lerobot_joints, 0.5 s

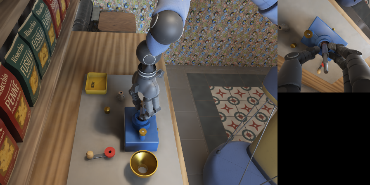R joints 123 28 -125 101 -66 25 51, 793 -160 167, 0 1 -100, -30 95 1, 22, tips 0 -23 177, 15 22 178, -15 22 178. Torso joints 592. Camera 1049 344 843, -29 -63 -72, -93 36 7
{"j1.pos": 123.2, "j2.pos": 27.7, "j3.pos": -125.5, "j4.pos": 100.5, "j5.pos": -66.1, "j6.pos": 24.9, "j7.pos": 51.4, "grip.pos": 15, "thumb_x.pos": 0.0, "thumb_y.pos": -23.0, "thumb_z.pos": 176.6, "index_x.pos": 15.2, "index_y.pos": 21.7, "index_z.pos": 178.1, "middle_x.pos": -15.2, "middle_y.pos": 21.8, "middle_z.pos": 178.1, "t1.pos": 592.2}

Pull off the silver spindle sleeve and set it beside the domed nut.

{"j1.pos": 123.1, "j2.pos": 27.8, "j3.pos": -125.5, "j4.pos": 100.6, "j5.pos": -66.0, "j6.pos": 24.7, "j7.pos": 51.4, "grip.pos": 8, "thumb_x.pos": 0.0, "thumb_y.pos": -18.0, "thumb_z.pos": 176.6, "index_x.pos": 15.2, "index_y.pos": 16.7, "index_z.pos": 178.1, "middle_x.pos": -15.2, "middle_y.pos": 16.8, "middle_z.pos": 178.1, "t1.pos": 592.2}
